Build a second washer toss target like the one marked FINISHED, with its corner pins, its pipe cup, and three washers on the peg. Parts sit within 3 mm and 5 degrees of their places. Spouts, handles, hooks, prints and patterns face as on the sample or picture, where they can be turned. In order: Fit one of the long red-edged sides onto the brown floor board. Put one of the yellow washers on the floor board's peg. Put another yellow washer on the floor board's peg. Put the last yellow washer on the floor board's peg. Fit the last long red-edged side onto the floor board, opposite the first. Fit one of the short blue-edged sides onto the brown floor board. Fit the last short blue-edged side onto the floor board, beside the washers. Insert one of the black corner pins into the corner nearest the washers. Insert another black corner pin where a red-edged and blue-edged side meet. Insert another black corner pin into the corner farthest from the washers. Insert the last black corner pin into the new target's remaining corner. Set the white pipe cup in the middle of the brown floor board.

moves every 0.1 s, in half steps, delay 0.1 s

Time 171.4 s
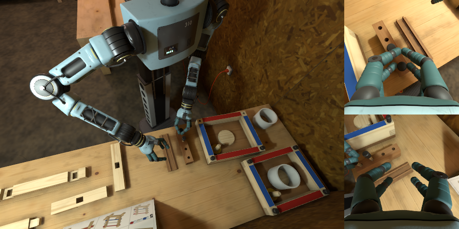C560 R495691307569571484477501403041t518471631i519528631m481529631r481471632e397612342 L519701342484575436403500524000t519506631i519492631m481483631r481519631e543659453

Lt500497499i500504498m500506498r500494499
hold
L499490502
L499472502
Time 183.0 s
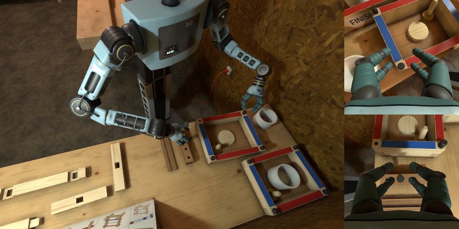C560 R525693333563575518527501404032t518476631i519524631m481524631r481476631e417638340 L619690375483575437403498523042t519529631i519471631m481471631r481529631e580648469

hold
hold
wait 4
R496500499
hold
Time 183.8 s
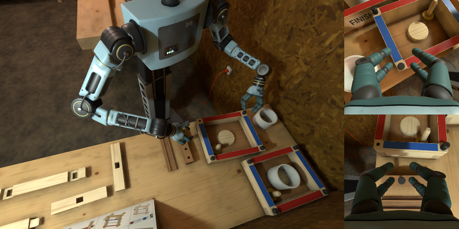C560 R526693333563575519528501404032t518476631i519524631m481524631r481476631e418638340 L618690375483575437403498524041t519528631i519472631m481472631r481528631e580648469

hold
hold
R497510501
R497520501
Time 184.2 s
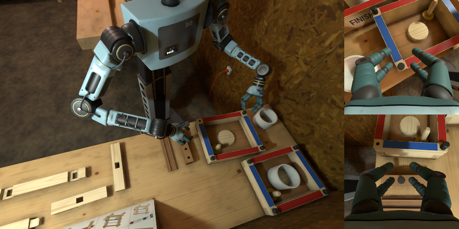C560 R525693333563575519528501404032t518476631i519524631m481524631r481476631e417638340 L618690375483575437403498524041t519528631i519472631m481472631r481528631e580648469

R499532504
R499538504
R499538504
R499530502t500506500i500495500m500495500r500506500
